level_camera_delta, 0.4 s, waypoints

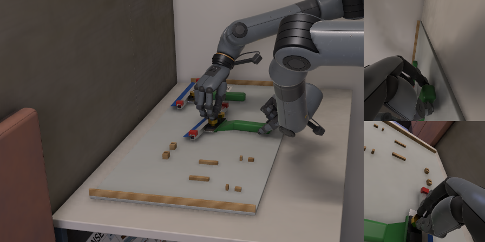R 58 594 1588, -5 100 -5, -69 -7 -72, 4, tips 16 36 124, 24 58 124, 6 57 124, -13 40 67. L 198 625 1553, -62 71 32, -28 18 -94, 10, tips 15 -28 123, 25 -65 126, 6 -45 63, -14 -43 56. Camera 650, -2 36 93, 100 5 0

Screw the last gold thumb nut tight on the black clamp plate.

R500509501500549498501t501499499i500500501m500500500r500500500 L500505499498500500490t506472490i498529487m500500500r500500500
